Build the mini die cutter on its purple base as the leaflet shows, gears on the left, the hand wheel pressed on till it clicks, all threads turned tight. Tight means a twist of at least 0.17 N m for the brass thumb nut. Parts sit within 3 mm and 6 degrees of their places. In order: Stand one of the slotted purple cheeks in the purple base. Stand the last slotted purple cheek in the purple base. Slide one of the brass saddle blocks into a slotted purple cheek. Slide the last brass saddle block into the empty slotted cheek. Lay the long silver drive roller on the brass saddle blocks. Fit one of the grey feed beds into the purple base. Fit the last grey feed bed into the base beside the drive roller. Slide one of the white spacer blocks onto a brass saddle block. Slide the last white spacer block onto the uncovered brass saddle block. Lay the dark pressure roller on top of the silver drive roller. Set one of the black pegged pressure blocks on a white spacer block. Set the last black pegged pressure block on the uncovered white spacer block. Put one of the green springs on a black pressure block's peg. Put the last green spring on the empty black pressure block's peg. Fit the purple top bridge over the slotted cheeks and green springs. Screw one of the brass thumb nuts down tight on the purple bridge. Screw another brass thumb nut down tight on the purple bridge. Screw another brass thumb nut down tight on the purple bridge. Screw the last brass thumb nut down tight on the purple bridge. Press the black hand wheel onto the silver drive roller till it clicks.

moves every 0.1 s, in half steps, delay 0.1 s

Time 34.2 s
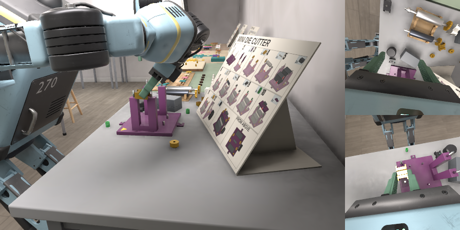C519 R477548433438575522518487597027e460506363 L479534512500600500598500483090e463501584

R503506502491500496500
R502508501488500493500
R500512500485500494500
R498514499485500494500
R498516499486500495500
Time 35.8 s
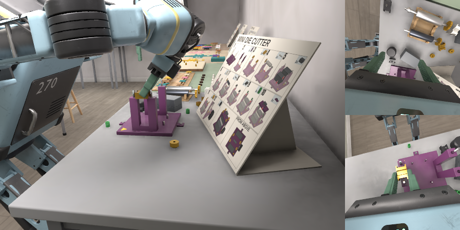C519 R477548433442580511517499598027e461501366 L479534512500600500598500483090e463501584

R499504502
hold
R497504500
R497504498
hold
R498504496
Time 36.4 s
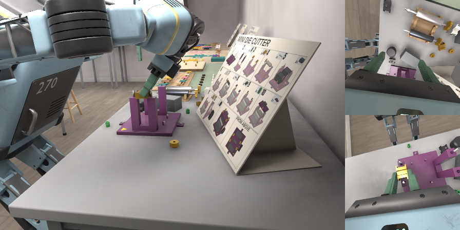C519 R477548433442581511518499598027e461501366 L479534512500600500598500483090e463501584

R500504497
R501504498
R503504500
hold
R503504502
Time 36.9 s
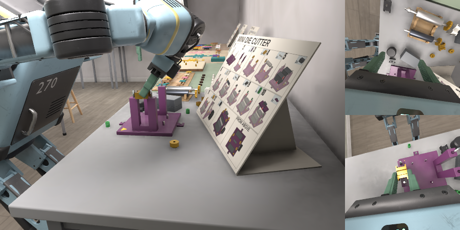C519 R477548433442580511517499598027e461501366 L479534512500600500598500483090e463501584

R500504503
R499504504
R496504502
hold
R497500498
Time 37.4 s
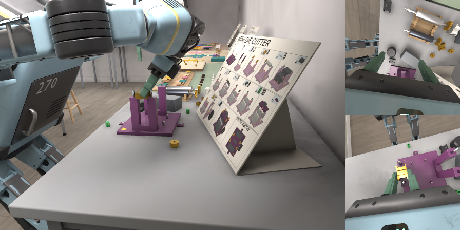C519 R476549434442581511517500598027e461502367 L479534512500600500598500483090e463501584

R496500495 L500500500
R499500494
R502500497
hold
R503500500
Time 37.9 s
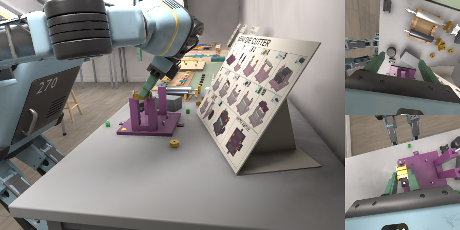C519 R476549433442581511517499598027e461502366 L479534512500600500598500483090e463501584

R502502501
R502504501
R500504500
hold
hold
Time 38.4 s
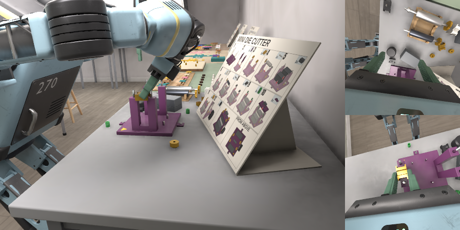C519 R476550433442581511517500598027e461502366 L479534512500600500598500483090e463501584

hold
R500516500
R500532500
R500548500
R500558500e503526502
